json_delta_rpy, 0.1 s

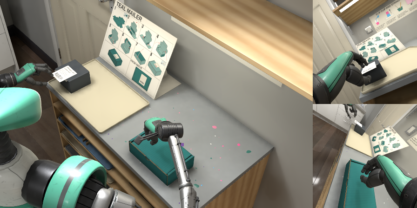R 476 -220 949, 10 10 -99, 71 69 14, 8, tips 16 37 123, 21 58 125, 4 61 125, -13 63 122, -28 65 109. L 651 344 920, 56 -48 -67, -62 30 -73, 34, tips 15 -22 125, 24 -71 126, 6 -71 125, -10 -40 66, -22 -39 59. Base. Camera -416 -594 2083, 66 26 -70, 38 -93 1

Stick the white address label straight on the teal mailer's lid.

{"right": {"grip": 0.15}, "left": {"position": {"x": -0.2, "y": -0.1, "z": -0.8}}}
